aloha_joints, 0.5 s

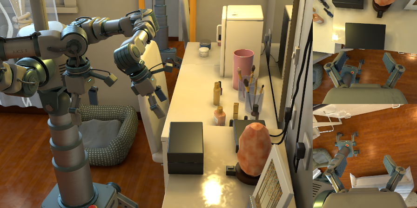R joints 3 125 17 113 128 -90 28, 356 -382 1162, 0 0 -100, 0 -100 0, 96. L joints 109 -9 -92 78 -102 94 -82, 508 -146 1060, 46 11 -88, 22 -97 -1, 96. Torso joints 334. Base. Camera 848 -1192 1729, -28 81 -51, 95 30 -5
[1.897, -0.158, -1.601, 1.354, -1.788, 1.639, -1.425, 1.00, 0.045, 2.185, 0.305, 1.968, 2.241, -1.567, 0.495, 1.00, 0.334, 0.000, 0.000, 0.000]

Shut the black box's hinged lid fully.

done
